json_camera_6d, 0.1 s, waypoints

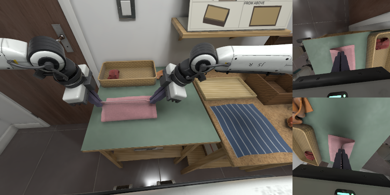R 31 11 490, -45 44 77, 4 88 -48, 3. L -205 25 477, 7 47 88, -10 -87 47, 3. Base. Head -5 50. Camera 1274, 0 -64 -77
{"right": {"position": [0.031, 0.011, 0.490], "rotation": [0.891, 0.186, 0.413, 0.039, 0.877, -0.478], "gripper": 0.003}, "left": {"position": [-0.205, 0.025, 0.477], "rotation": [-0.993, 0.118, 0.014, -0.098, -0.875, 0.475], "gripper": 0.003}, "base": [0.000, 0.000, 0.000], "head": [-0.088, 0.874]}

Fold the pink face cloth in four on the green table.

{"right": {"position": [0.025, 0.002, 0.562], "rotation": [0.892, 0.184, 0.412, 0.036, 0.880, -0.473], "gripper": 0.006}, "left": {"position": [-0.211, 0.016, 0.547], "rotation": [-0.993, 0.117, 0.014, -0.097, -0.878, 0.468], "gripper": 0.002}, "base": [0.000, 0.000, 0.000], "head": [-0.080, 0.870]}
